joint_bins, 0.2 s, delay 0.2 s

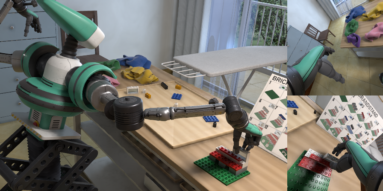R joints 96 113 -73 71 114 -64 -33, 356 -739 84, 3 1 -100, 98 -18 3, 31, tips 15 23 124, 24 69 125, 6 69 125, -10 41 63, -21 40 56. L joints 115 132 -32 123 111 -110 21, 196 471 289, -2 0 -100, -90 -43 2, 96, tips 15 12 123, 21 -106 124, 4 -106 125, -13 -107 122, -28 -104 102. Torso joints 112. Base. Camera -658 -1230 719, 66 65 -39, 72 -70 5

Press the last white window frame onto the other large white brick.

128 128 130 128 127 127 129 83 128 128 128 128 128 128 128 128 128 128 128 129 128 128 128 128 128 128 128 128 128 128 255 128 128 128 128 128 128 128 128 128 128 128 128 128 128 128 128 128 128 128
